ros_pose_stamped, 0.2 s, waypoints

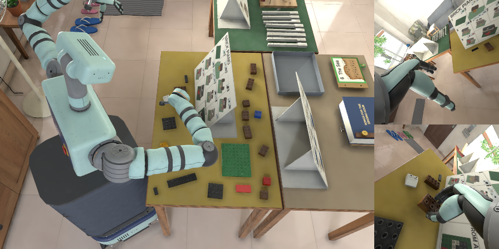R 476 40 834, 0 0 -100, 67 74 0, 27, tips 13 20 104, 18 59 105, 3 60 105. L 351 439 1121, 0 0 -100, -100 0 0, 81, tips 13 10 103, 18 -89 104, 3 -90 105. Base. Camera 78 -683 2014, 26 44 -86, 86 -51 0
right_pose: {position: {x: 0.4765, y: 0.0396, z: 0.8339}, orientation: {x: 0.360, y: 0.933, z: 0.002, w: 0.000}}
right_gripper: {position: 0.0272}
right_thumb: {thumb_x: 0.0130, thumb_y: 0.0198, thumb_z: 0.1043}
right_index: {index_x: 0.0181, index_y: 0.0594, index_z: 0.1050}
right_middle: {middle_x: 0.0035, middle_y: 0.0598, middle_z: 0.1049}
left_pose: {position: {x: 0.3508, y: 0.4386, z: 1.1213}, orientation: {x: -0.706, y: 0.708, z: -0.002, w: 0.000}}
left_gripper: {position: 0.0806}
left_thumb: {thumb_x: 0.0127, thumb_y: 0.0103, thumb_z: 0.1033}
left_index: {index_x: 0.0178, index_y: -0.0890, index_z: 0.1043}
left_middle: {middle_x: 0.0034, middle_y: -0.0895, middle_z: 0.1053}
base: {forward: 0.0000, left: 0.0000, turn_left: 0.000}

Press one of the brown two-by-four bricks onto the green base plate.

right_pose: {position: {x: 0.4601, y: -0.0068, z: 0.8624}, orientation: {x: 0.444, y: 0.896, z: 0.000, w: 0.000}}
right_gripper: {position: 0.0125}
right_thumb: {thumb_x: 0.0139, thumb_y: 0.0304, thumb_z: 0.1020}
right_index: {index_x: 0.0178, index_y: 0.0525, index_z: 0.1034}
right_middle: {middle_x: 0.0036, middle_y: 0.0561, middle_z: 0.1039}
left_pose: {position: {x: 0.3504, y: 0.4383, z: 1.1216}, orientation: {x: -0.707, y: 0.708, z: -0.001, w: 0.001}}
